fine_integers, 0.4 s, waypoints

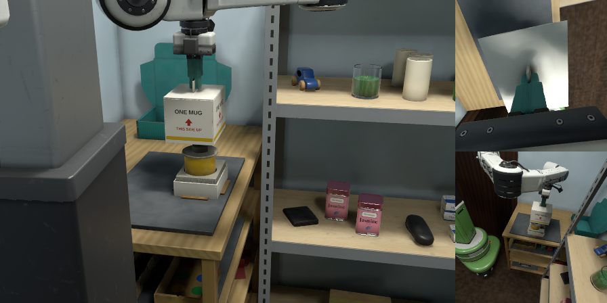R 690 -42 289, 0 0 -100, -9 -100 0, 3. Base. Camera -486 -237 552, 93 9 -35, 10 -100 0
69012,-4235,28879,-31365,1350,-10,285,0,0,0

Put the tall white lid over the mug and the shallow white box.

67934,-5362,28142,-31407,1350,61,57,-13,-3,-1
